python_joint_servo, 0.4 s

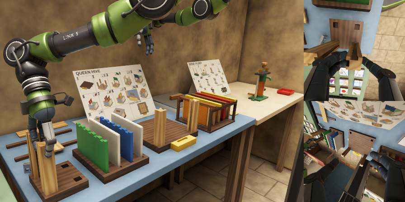R joints 17 49 40 70 -112 100, 657 -236 369, -27 50 -82, -14 -87 -48, 75, tips 0 -46 146, 12 46 147, -12 46 147. L joints 21 43 28 -26 -100 -41, 582 462 158, 3 -1 -100, -93 37 -3, 29, tips 0 23 146, 12 -24 147, -12 -24 147. Torso joints 815. Base. Camera 114 828 455, 40 -87 -29, -90 -43 3
right.servo_j([0.294, 0.862, 0.702, 1.214, -1.963, 1.743])
right.gripper.move(0.075)
right.move_thumb(0.000, -0.046, 0.146)
right.move_index(0.012, 0.046, 0.147)
right.move_middle(-0.012, 0.046, 0.147)
left.servo_j([0.371, 0.759, 0.485, -0.445, -1.743, -0.713])
left.gripper.move(0.029)
left.move_thumb(0.000, 0.023, 0.146)
left.move_index(0.012, -0.024, 0.147)
left.move_middle(-0.012, -0.024, 0.147)
torso.move(0.815)
base.move(0.000, 0.000, 0.000)

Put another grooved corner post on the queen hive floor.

right.servo_j([0.294, 0.861, 0.704, 1.214, -1.963, 1.744])
right.move_thumb(0.000, -0.047, 0.146)
left.servo_j([0.370, 0.724, 0.582, -0.450, -1.800, -0.740])
left.gripper.move(0.012)
left.move_thumb(0.000, 0.007, 0.140)
left.move_index(0.012, -0.011, 0.143)
left.move_middle(-0.012, -0.011, 0.143)
